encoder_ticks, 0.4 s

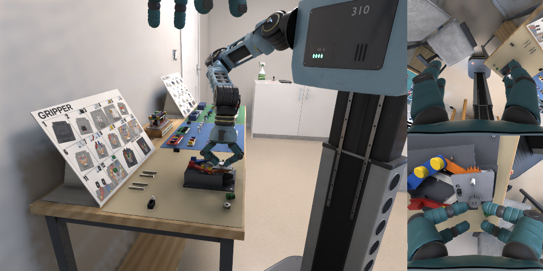R joints 29 68 -70 132 -135 66 110, 318 -192 64, 14 15 -98, -73 69 0, 19, tips 19 -17 109, 19 17 109, -19 17 109, -19 -17 109. L joints 113 10 -92 49 -74 106 -49, 563 87 448, 0 0 -100, 0 -100 0, 112, tips 19 66 131, 19 -66 131, -19 -66 131, -19 66 131. Torso joints 784. Base. Camera 695 350 401, -47 -82 -33, -87 50 0
2379,2821,1255,3555,509,2804,3295,19,19,-17,109,19,17,109,-19,17,109,-19,-17,109,3333,2162,1002,2604,1206,3258,1489,112,19,66,131,19,-66,131,-19,-66,131,-19,66,131,784,0,0,2048

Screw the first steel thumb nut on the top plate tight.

2467,2817,1198,3510,695,2811,2570,19,19,-17,109,19,18,109,-19,16,108,-19,-16,109,3333,2163,1002,2605,1206,3258,1489,112,19,66,131,19,-66,131,-19,-66,131,-19,66,131,784,0,0,2048
